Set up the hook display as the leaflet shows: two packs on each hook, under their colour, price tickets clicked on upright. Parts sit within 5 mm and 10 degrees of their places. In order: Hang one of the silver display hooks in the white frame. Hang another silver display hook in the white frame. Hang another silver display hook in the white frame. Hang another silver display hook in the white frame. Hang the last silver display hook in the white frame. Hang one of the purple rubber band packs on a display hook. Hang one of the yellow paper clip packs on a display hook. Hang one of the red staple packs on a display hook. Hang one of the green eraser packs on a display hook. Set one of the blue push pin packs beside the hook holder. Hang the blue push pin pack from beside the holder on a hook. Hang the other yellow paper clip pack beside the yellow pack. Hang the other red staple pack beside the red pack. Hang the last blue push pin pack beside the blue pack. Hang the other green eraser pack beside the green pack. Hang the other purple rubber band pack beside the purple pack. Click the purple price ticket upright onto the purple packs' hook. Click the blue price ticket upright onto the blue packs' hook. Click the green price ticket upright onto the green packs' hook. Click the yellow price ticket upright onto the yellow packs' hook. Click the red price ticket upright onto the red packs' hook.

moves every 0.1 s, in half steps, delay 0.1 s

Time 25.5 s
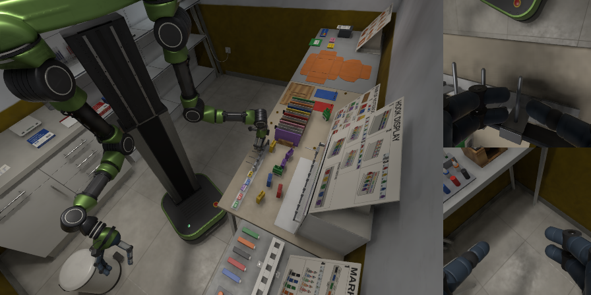C550 R379700284519577439405500470064t500459645i512540646m488540646e364658398 L530740441485594468548535581016t500517629i512484631m488485630e446660448

hold
hold
Lt500495500i500505500m500504500
hold
Li500505500m500504500
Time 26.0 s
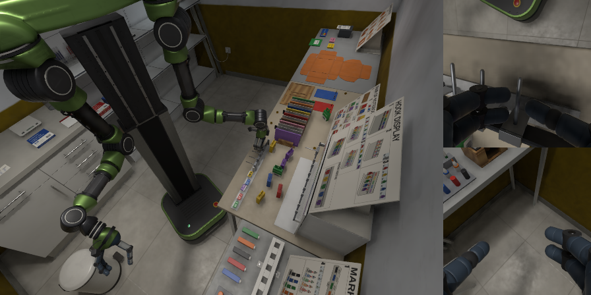C550 R379700284519577439405500470064t500459645i512540646m488540646e364658398 L530741441486594468548535581012t500515629i512486631m488486630e446660448

Lt500495500i500505500m500504500
Lt500495500i500505500m500504500
Lt500495500i500505500m500504500
Lt500501500i500501500m500505500
